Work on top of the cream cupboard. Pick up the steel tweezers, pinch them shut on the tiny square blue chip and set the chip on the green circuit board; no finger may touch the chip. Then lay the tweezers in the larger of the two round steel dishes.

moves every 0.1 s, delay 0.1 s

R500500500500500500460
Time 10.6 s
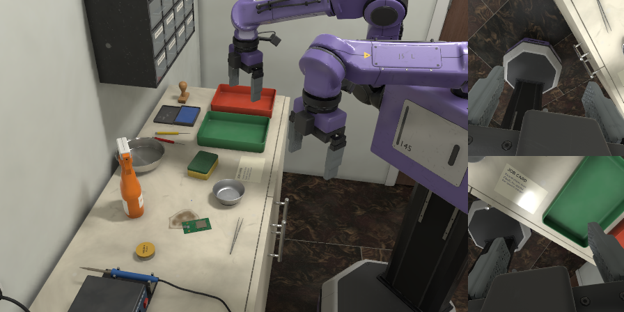C537 R513653528500600500444500583094e589578498 L544635426500600500444500583094e628585419

R500504493500498500460
R499511482500495500460
R498521466500491500475e502502495
R497529453500487500500e502502495
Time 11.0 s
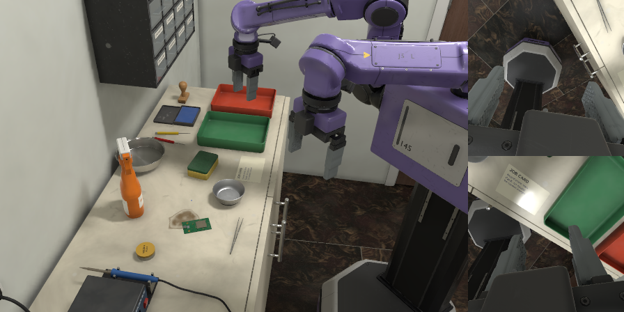C537 R513654526500600500442500581039e589578497 L544635426500600500444500583094e628585419

R497536443500484500500e500501499
R497539438500483500500e496501501
R497540436499482500500e491500504
R497540435499482500500e485500505
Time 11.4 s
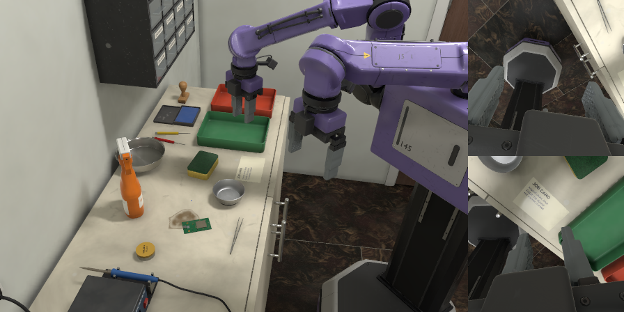C537 R512666507501600501428500570036e588579496 L544635426500600500444500583094e628585419

R496540434499481501500e481503502
R497541433499481501500e476506500
R496541433499481501500e474511495
R497541433499482500500e472515490
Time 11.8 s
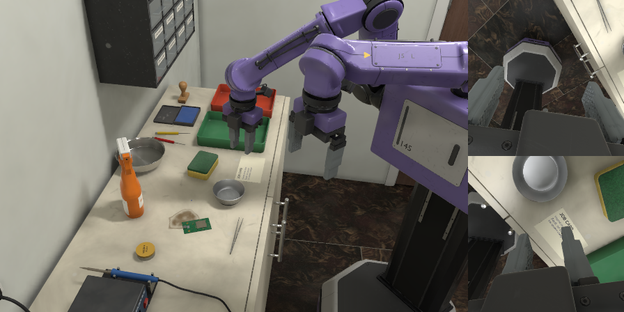C537 R511677490500600501417500556036e584580497 L544635426500600500444500583094e628585419

R496541433499482500500e469519488
R496541434499482500500e470523483
R496540436499482500500e472526480
R497537441499484500500e473527482
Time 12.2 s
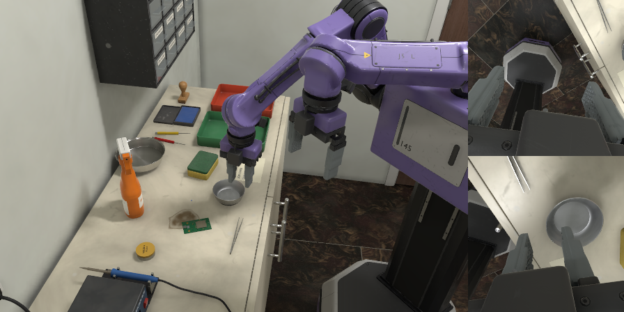C537 R510691468501600501407500537036e573587491 L544635426500600500444500583094e628585419

R497531450499486501500e477524486
R498524462499490501500
R498515475499493501500
R499508486
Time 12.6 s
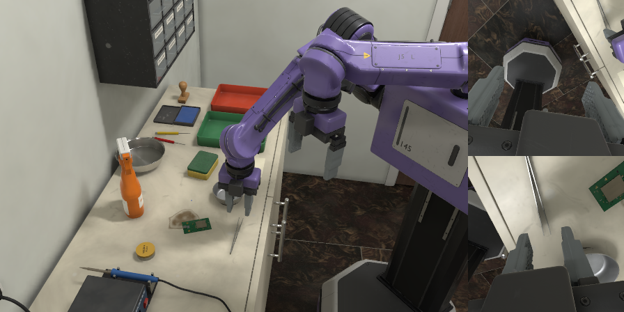C537 R509700454500600500403500525036e567593487 L544635426500600500444500583094e628585419

hold
R500501498
hold
hold
R498504490500500500479
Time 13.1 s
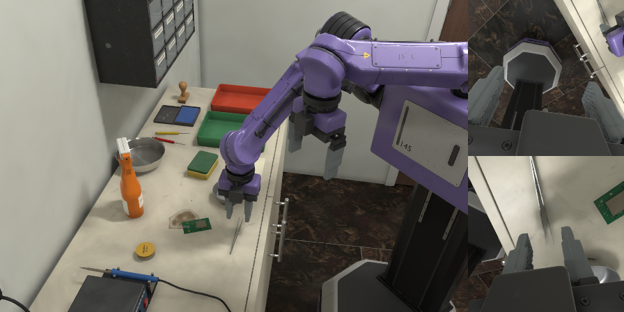C537 R509701453500600500403500524036e566594487 L544635426500600500444500583094e628585419

R495507480
R494512471e488519489
R493514470e485521491
R495516477
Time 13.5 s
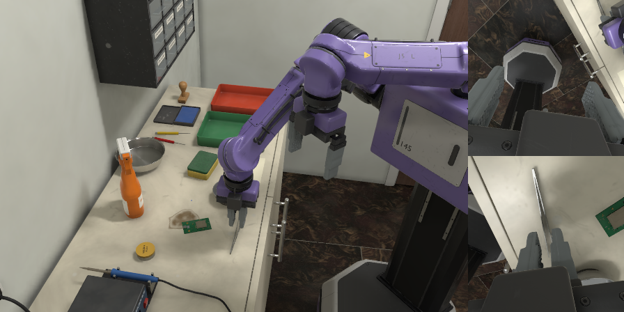C537 R508703447500600500403500523015e565597484 L544635426500600500444500583094e628585419

R496517487
R498517494
R499516497
R500512499
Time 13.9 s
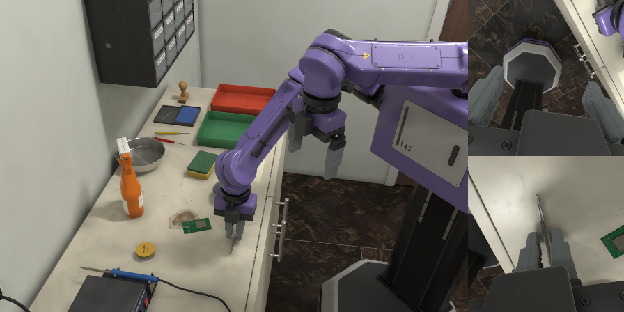C537 R507708443500600500403500524015e561602482 L544635426500600500444500583094e628585419

hold
hold
hold
hold
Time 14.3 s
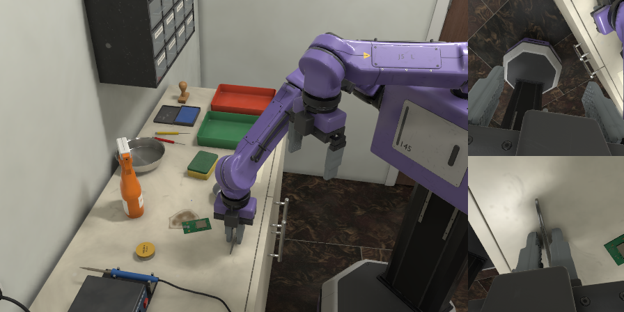C537 R507710442500600500403500524015e560604482 L544635426500600500444500583094e628585419

R500500500500500500493
hold
hold
R500500500500500500497
hold
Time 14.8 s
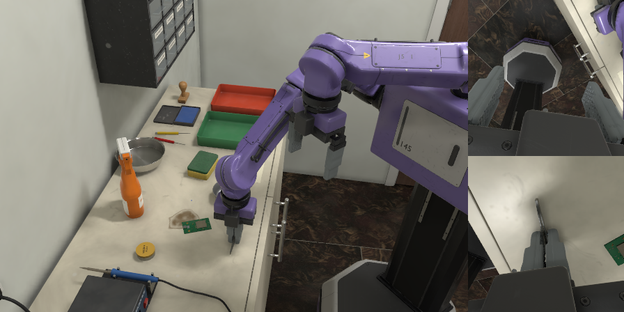C537 R507710442500600500403500524002e560604482 L544635426500600500444500583094e628585419

R500500500500500500506
hold
hold
hold
